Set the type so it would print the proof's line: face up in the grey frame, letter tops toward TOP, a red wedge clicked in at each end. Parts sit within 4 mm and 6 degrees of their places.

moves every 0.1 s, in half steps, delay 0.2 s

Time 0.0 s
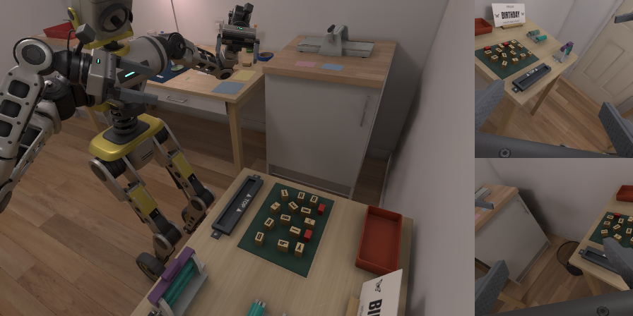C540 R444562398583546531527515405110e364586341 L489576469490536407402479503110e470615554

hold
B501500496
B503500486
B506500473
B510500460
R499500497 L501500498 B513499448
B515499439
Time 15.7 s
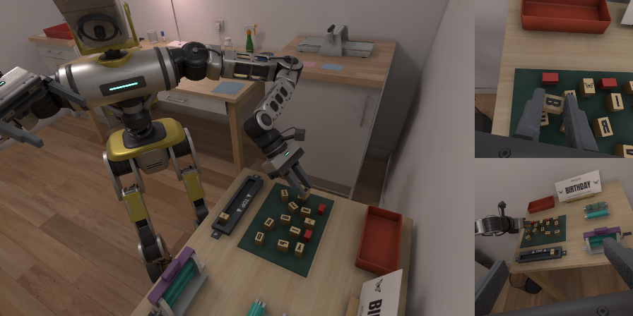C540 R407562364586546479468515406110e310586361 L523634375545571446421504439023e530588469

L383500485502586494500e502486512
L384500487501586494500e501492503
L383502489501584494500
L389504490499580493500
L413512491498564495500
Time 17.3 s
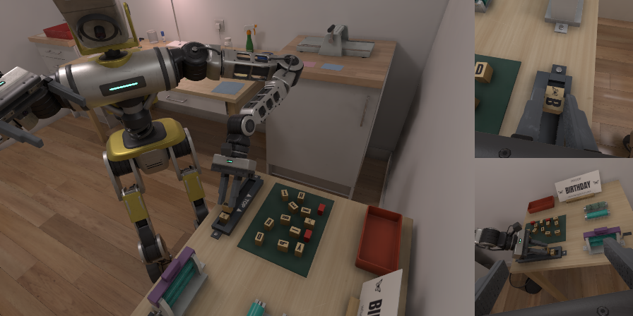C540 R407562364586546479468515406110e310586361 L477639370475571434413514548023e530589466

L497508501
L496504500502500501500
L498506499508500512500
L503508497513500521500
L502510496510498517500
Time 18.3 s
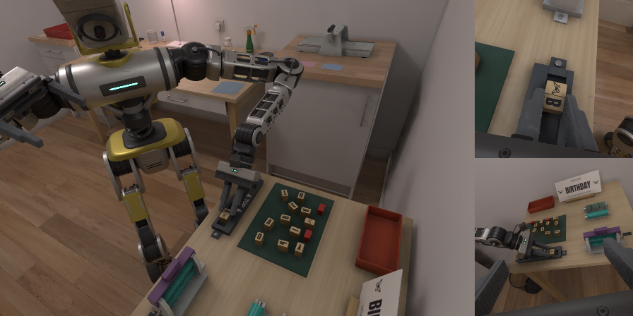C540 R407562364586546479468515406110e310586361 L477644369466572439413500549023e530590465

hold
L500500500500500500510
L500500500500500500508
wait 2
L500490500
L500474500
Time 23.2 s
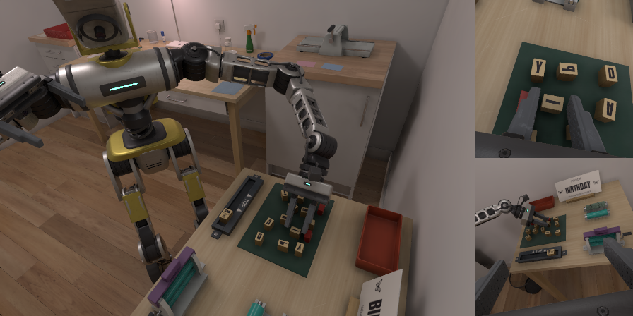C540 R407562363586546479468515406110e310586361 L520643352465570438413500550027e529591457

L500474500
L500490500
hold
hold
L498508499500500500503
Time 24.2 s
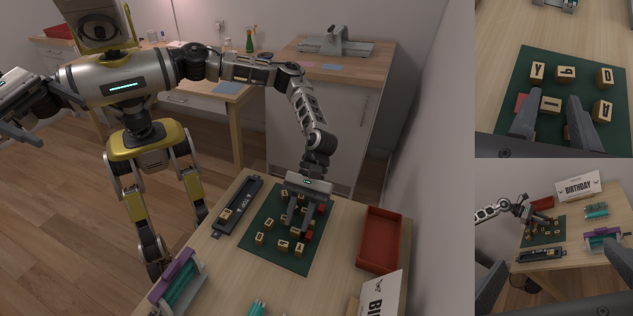C540 R407562364586546479468515406110e310586361 L519642352464570438413500550030e529591457

L500508500
hold
L500500500
L500500500500500500469
hold
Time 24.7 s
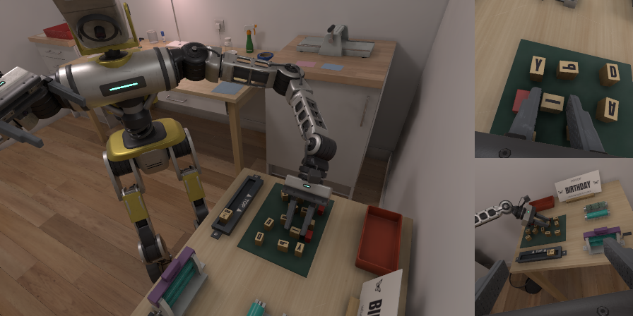C540 R407562364586546479468515406110e310586361 L519645352464570438413500550030e529591456

hold
hold
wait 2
L500474500
L497450501
L486448507499500497500
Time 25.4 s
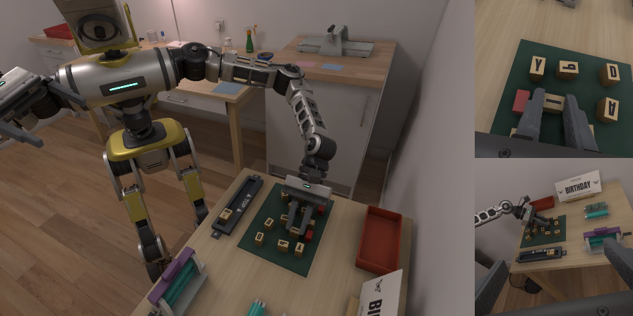C540 R408562363586546479468515406110e310586361 L519643352464570438413500550023e529591457

L470464515
L447482527497500497500
L433492534496500494500
L424498539496500494500
L422498541496500494500
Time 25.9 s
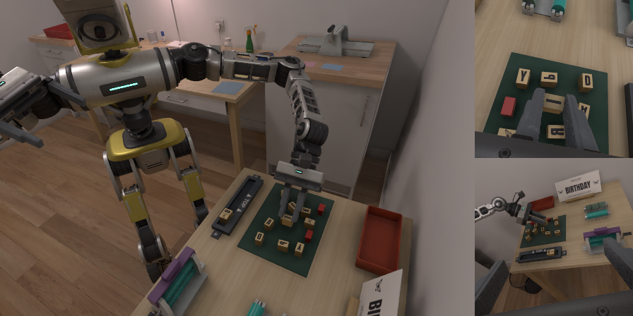C540 R407562364586546479468515406110e310586361 L509634358467570437413504549023e530586464

L421500542496500494500
L422500541498500495500
L424504541498500495500
L429506539498500495500
L442510529498500495500
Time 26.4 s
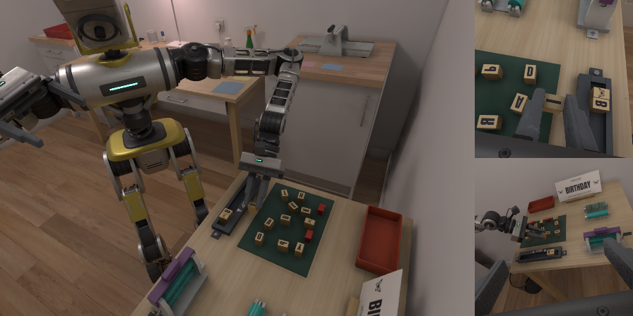C540 R407562364586546479468515406110e310586361 L490634368471570435413510549023e530584471

L459516519e502502496
L478514510498500499500
hold
hold
hold
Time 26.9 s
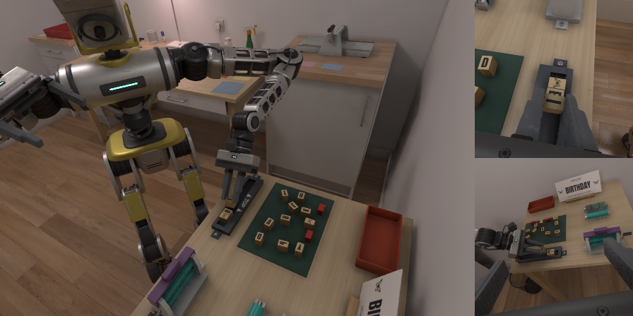C540 R407562363586546479468515406110e310586361 L479637374473569433414514549023e530584471

hold
L502512501
L502524501
L500524500
L500516500
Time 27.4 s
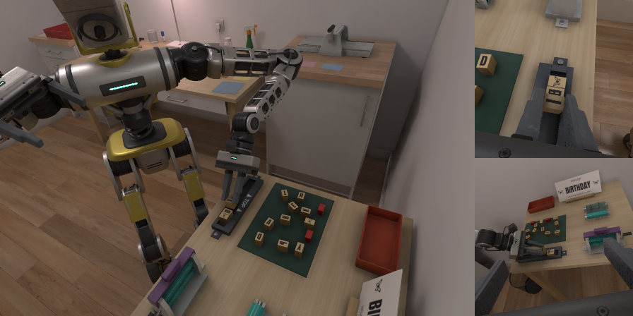C540 R407562364586546479468515406110e310586361 L479640374473569433414514549023e530585471

L497508501
L495504502502500501500
L497506501509500510500
L503508497513500521500
L502510494509500519500
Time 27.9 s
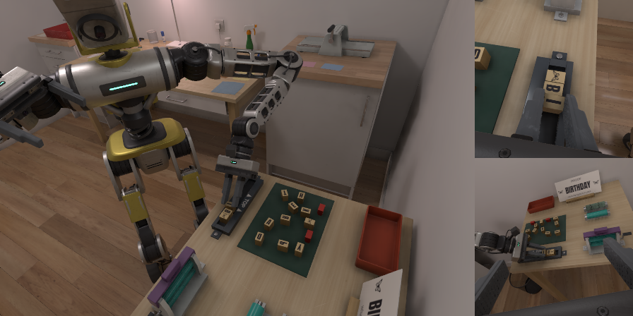C540 R407562364586546479468515406110e310586361 L478642374472570435413510549023e530586470

L501510494
hold
hold
L502500501
hold
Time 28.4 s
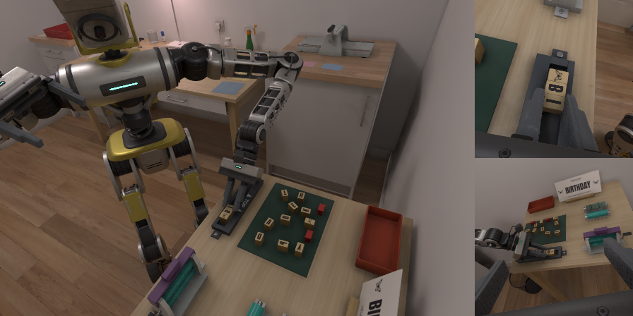C540 R407562364586546479468515406110e310586361 L479644373465570438413501549023e530586469

L502500501500500500510
L500500500500500500508
hold
L500500500
L500498500
L500484500
L503468499
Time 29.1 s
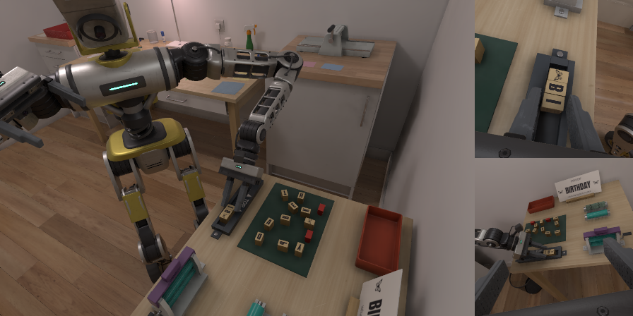C540 R407562364586546479468515406110e310586361 L479644373465570438413501549031e530586469

L518462494500498500500
L535464489502496501500
L558476481502492501500
L575490478500490500500
L586496476501490498500
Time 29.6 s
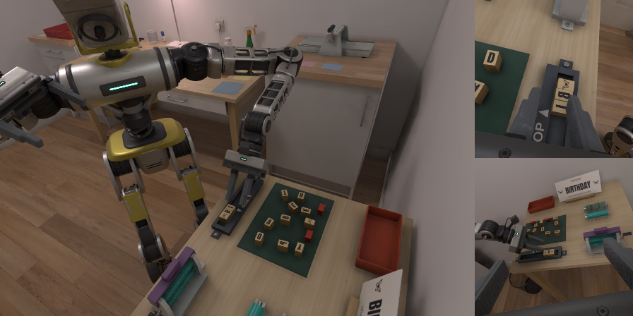C540 R407562364586546479468515406110e310586361 L486636371467571437411500546031e530583471

L590498473501490498500
L587502474501490498500
L582508476502492501500
L567518481502494501500
L547526487501494498500
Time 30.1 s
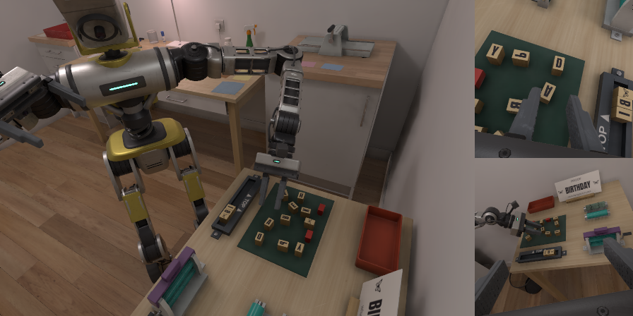C540 R407562364586546479468515406110e310586361 L511636363473572436407499538031e530583470

L524520495
hold
hold
L498500499
L500502500
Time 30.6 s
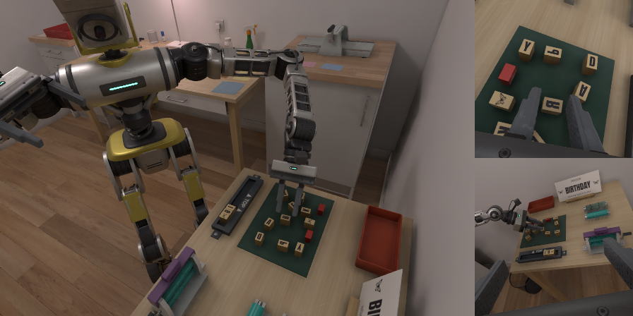C540 R407562364586546479468515406110e310586361 L515640362475572435407500536031e530584469

L498512499
L498524499
L498524499
L500518500
L500510500
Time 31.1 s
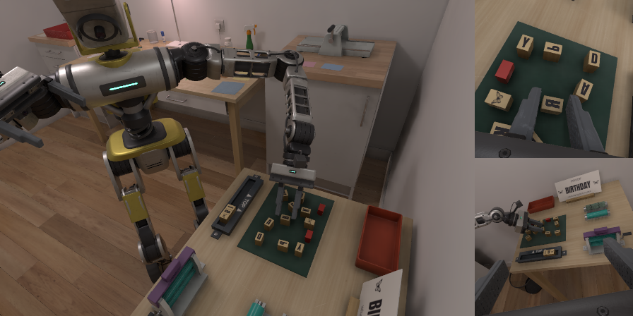C540 R407562363586546479468515406110e310586361 L515643362475572435407500536031e530585468

hold
hold
L499500502500500500469
hold
L500500500
hold
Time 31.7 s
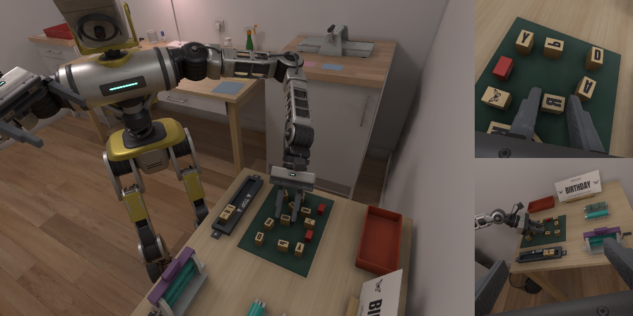C540 R407562364586546479468515406110e310586361 L515645362475572435407500536023e530586468

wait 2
L500474500
L497450501
L484448506500502500500
L466464514499504497500
L447480523496506494500
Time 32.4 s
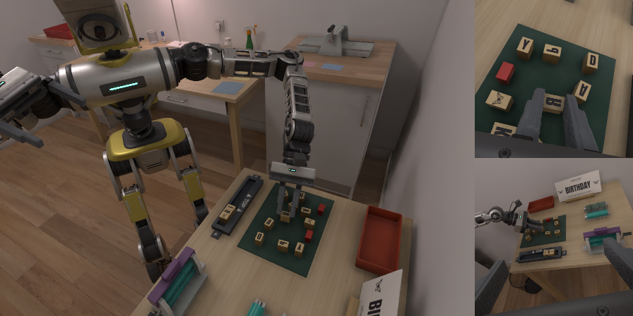C540 R407562364586546479468515406110e310586361 L514638362475572435407501536023e530583469

L430492531497510492500
L420498535497510492500
L417500536497510492500
L417502536497510492500
L422506534497510492500
